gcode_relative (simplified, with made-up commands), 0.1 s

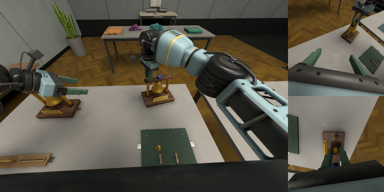R 632 -51 1011, 0 -1 -100, 88 47 -1, 23. L 487 260 1087, 53 -55 -64, -72 -70 1, 90. Base. Camera 166 -4 1364, 67 -3 -74, -4 -100 0

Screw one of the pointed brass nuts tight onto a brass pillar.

T1 G91 G1 X-0.2 Y-0.2 Z-0.1 A0.0 B0.3 C-11.9 S19.5
